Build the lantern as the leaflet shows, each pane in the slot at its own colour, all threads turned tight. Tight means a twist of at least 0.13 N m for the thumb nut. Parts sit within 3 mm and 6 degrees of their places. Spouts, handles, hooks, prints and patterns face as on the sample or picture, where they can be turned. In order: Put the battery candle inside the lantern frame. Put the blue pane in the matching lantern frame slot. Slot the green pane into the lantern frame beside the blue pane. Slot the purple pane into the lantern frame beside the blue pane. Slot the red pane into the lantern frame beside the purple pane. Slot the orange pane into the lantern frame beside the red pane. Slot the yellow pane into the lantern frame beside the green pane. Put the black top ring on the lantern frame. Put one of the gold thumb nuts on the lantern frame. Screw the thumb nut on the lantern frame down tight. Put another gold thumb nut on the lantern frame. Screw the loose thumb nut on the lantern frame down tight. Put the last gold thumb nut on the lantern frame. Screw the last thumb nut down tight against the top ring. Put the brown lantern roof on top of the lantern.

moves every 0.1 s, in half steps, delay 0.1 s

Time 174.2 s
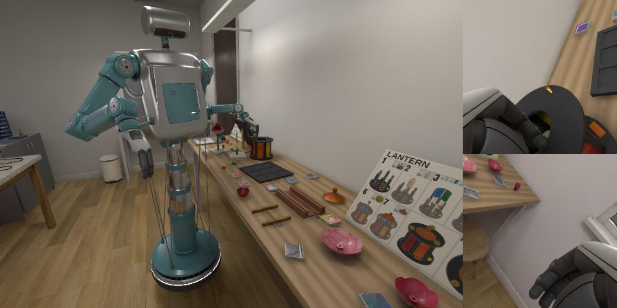C517 R429558414500600500558500418030t515525624i521569625m504570626e351529463 L534580621500600500405500531016t517475625i515432625m506457574e441529640

L520500521t497498499
L503500506t497497499i500501500
L481498495
L479500493t500497499
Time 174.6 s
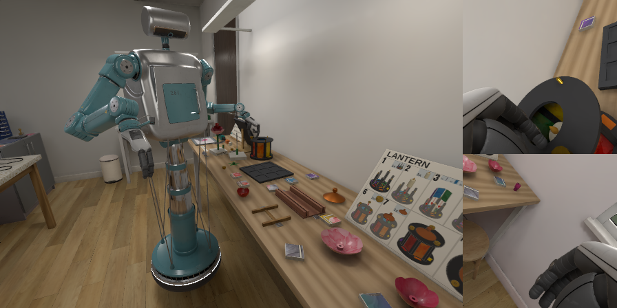C517 R429558414500600500558500418030t515525624i521569625m504570626e351529463 L536581625500600500405500531017t514476624i515431625m506457574e443528642

Lt501499500
Lt501500500
hold
Lt501501500
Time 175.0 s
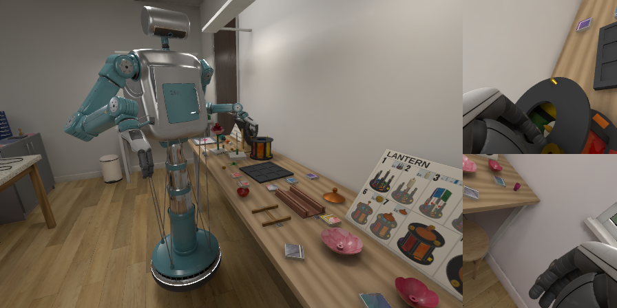C517 R429558414500600500558500418030t515525624i521569625m504570626e351529463 L534581624500600500405500531015t514474624i516432625m506457574e440528641

L496500503
L491500506
L488500500
L490500486
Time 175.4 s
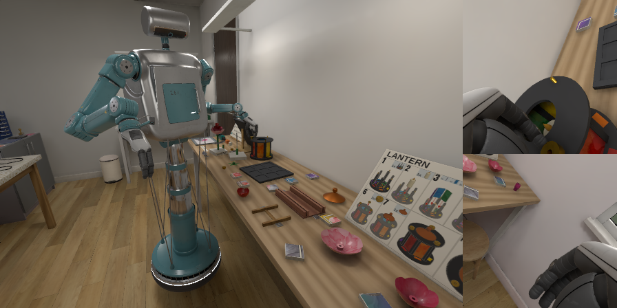C517 R429558414500600500558500418030t515525624i521569625m504570626e351529463 L533581625500600500405500531015t515475624i516432625m506457574e440528641

L488500476
L482502475
L496500478e500502498
L529500481
